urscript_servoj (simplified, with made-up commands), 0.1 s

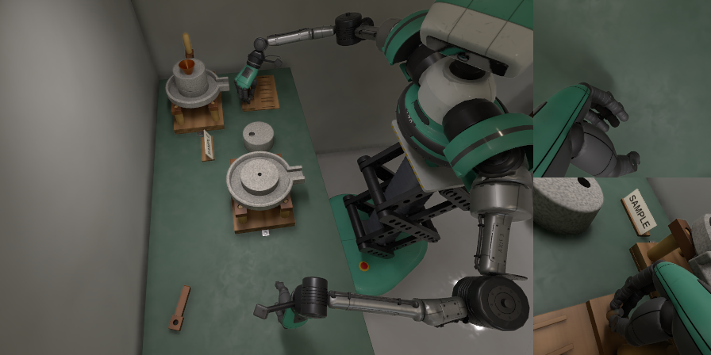R joints 47 64 -48 61 109 -57 -66, 530 -469 43, 1 -1 -100, 73 68 0, 4, tips 16 36 124, 23 56 125, 6 54 125, -10 40 61, -21 40 55. L joints 55 66 -49 86 79 -81 111, 538 364 134, 19 -70 -69, -1 -70 71, 42, tips 15 -19 124, 21 -75 125, 4 -75 125, -13 -75 121, -27 -78 109. Torso joints 259. Base. Camera 595 563 976, -8 -55 -83, -99 14 0
right: servoj([0.8207, 1.1195, -0.8418, 1.0729, 1.8972, -0.9914, -1.1451])
right: rq_move(245)
right: set_thumb([0.016, 0.036, 0.124])
right: set_index([0.023, 0.056, 0.125])
right: set_middle([0.006, 0.054, 0.125])
right: set_ring([-0.010, 0.040, 0.061])
right: set_little([-0.021, 0.040, 0.055])
left: servoj([0.9611, 1.1461, -0.8493, 1.5019, 1.3867, -1.4126, 1.9309])
left: rq_move(145)
left: set_thumb([0.015, -0.019, 0.124])
left: set_index([0.021, -0.075, 0.125])
left: set_middle([0.004, -0.075, 0.125])
left: set_ring([-0.013, -0.075, 0.121])
left: set_little([-0.027, -0.078, 0.109])
set_torso([0.259])
set_base([0.000, 0.000, 0.0000])

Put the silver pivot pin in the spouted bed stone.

right: servoj([0.8241, 1.1251, -0.8408, 1.0809, 1.8953, -0.9956, -1.1375])
right: rq_move(255)
right: set_thumb([0.016, 0.045, 0.122])
right: set_index([0.022, 0.052, 0.124])
right: set_middle([0.006, 0.049, 0.123])
right: set_ring([-0.010, 0.040, 0.059])
right: set_little([-0.021, 0.040, 0.054])
left: rq_move(144)
left: set_thumb([0.015, -0.018, 0.124])
set_base([0.000, 0.000, -0.0002])
